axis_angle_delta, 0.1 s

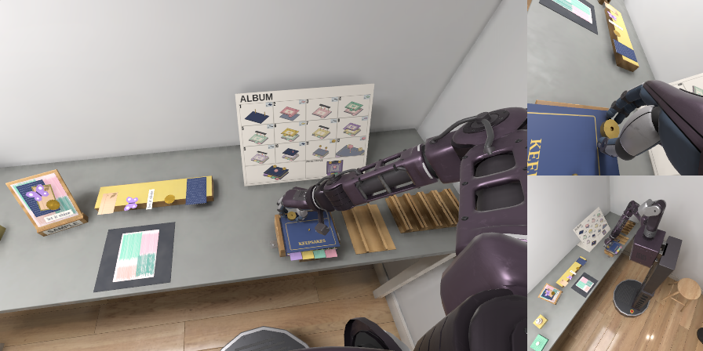R 425 -176 930, 0 0 -100, 68 74 0, 27, tips 13 20 104, 20 59 105, 5 59 106, -8 34 55, -18 33 50. Base. Camera 121 -22 1576, 57 -14 -81, -24 -97 0

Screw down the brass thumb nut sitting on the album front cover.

position: 0.1 0.1 0.1; rotation: 0.01 0.00 1.00 29.0; gripper: 2.7; thumb: 0.0 -0.1 0.0; index: 0.0 0.0 0.0; middle: 0.0 0.0 0.0; ring: 0.0 0.0 0.0; little: 0.0 0.0 0.0
base: 0.0 0.0 0.0
